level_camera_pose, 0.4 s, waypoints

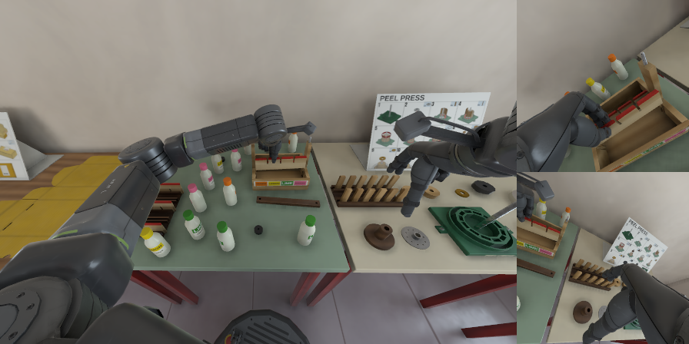R 287 274 234, 0 100 0, 35 0 94, 96, tips 15 -12 123, 24 105 124, 6 106 125, -10 40 66, -21 39 59. L 47 395 485, 3 100 2, -2 2 -100, 0, tips 15 -39 125, 24 -54 126, 7 -54 126, -10 -42 58, -22 -42 52. Base. Camera 514, -1 69 72, 100 2 0
R572568309500600500535500594096t500500500i500500500m500500500r500500500l500500500 L512599371503600502498502400000t500500500i500500500m500500500r500500500l500500500 B500500500

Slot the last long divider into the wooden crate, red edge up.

Ri499500500l501500500 L511600372503600503497503400000t501491497i499504499m500504498
